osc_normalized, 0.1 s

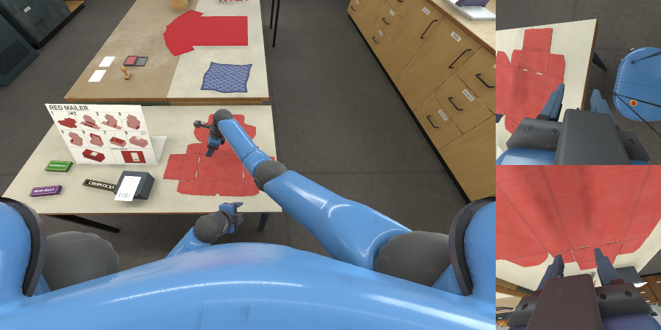R 601 186 892, 1 41 -91, -100 2 0, 60. L 293 36 891, 44 -34 -83, -88 1 -47, 52. Base. Head 0 60. Camera 97 0 1608, 50 0 -87, 0 -100 0

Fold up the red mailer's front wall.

[0.001, 0.001, -0.037, 0.000, 0.000, 0.000, -0.28, -0.002, 0.000, -0.037, 0.000, 0.000, 0.000, -0.11, 0.000, 0.000, 0.000, 0.000, 0.000]
